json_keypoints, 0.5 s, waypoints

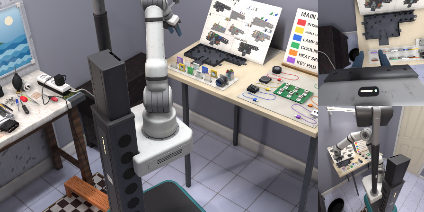R 433 406 988, 45 10 -88, 24 -97 1, 44. Base. Camera -691 -1309 1968, 41 71 -57, 84 -54 -7
{"arm": {"points": [378.4, 393.2, 1094.4, 425.2, 436.5, 987.9, 440.6, 374.8, 988.6]}, "base": [0.0, 0.0, 0.000]}

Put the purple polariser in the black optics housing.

{"arm": {"points": [383.4, 385.2, 980.6, 428.9, 429.3, 873.9, 444.9, 367.7, 874.2]}}
